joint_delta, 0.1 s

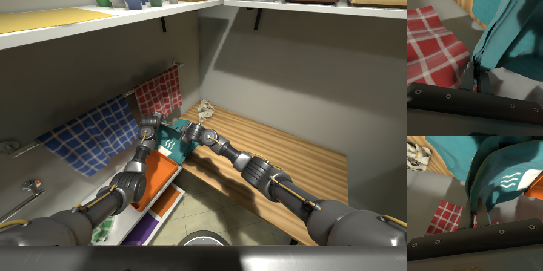R joints 45 -5 -53 64 -15 -49 7, 682 116 209, 65 38 -66, -75 47 -47, 8. L joints 35 3 -5 66 7 -50 68, 785 286 209, 78 10 -62, -60 38 -70, 8. Torso joints 914. Base. Head 0 49. Camera 129 0 807, 66 0 -75, 0 -100 0

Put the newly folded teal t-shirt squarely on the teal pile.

R507497514455489537495499 L535493477427520512494499 B500500500
